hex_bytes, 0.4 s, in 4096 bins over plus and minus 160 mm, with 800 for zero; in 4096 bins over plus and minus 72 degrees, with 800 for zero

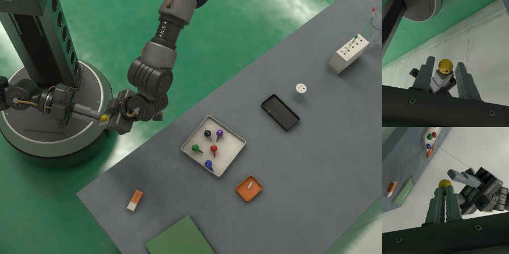R -195 1101 523, 96 12 -24, 25 -70 66, 5. L -164 1100 518, -60 79 15, -23 1 -97, 35. Camera 1246, 6 91 41, 100 -7 0

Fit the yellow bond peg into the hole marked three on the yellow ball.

8057E38017FC807C10FFF8018057FD8047B1819AE8
